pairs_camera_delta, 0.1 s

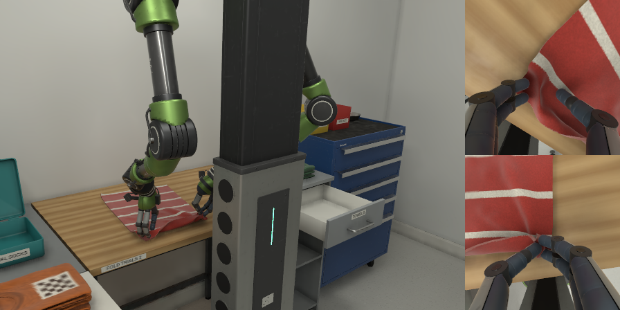R -109 205 1573, -23 84 50, 84 -9 54, 0, tips 0 -10 146, 12 3 147, -12 4 147. L -289 259 1475, -4 96 28, 25 -26 93, 38, tips 0 28 145, 12 -27 147, -12 -27 146. Base. Camera 1497, 3 -96 -28

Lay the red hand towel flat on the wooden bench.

R: thumb thumb_x=+0 thumb_y=+25 thumb_z=-14 index index_x=+0 index_y=-18 index_z=-10 middle middle_x=+0 middle_y=-19 middle_z=-10 | L: position x=+0 y=-4 z=-2 rotation rx=+0.6 ry=+1.4 rz=+0.6 grip=-1 thumb thumb_x=+0 thumb_y=+0 thumb_z=+0 index index_x=+0 index_y=+0 index_z=+0 middle middle_x=+0 middle_y=-1 middle_z=+0 | base forward=+0 left=+0 turn_left=+0.0
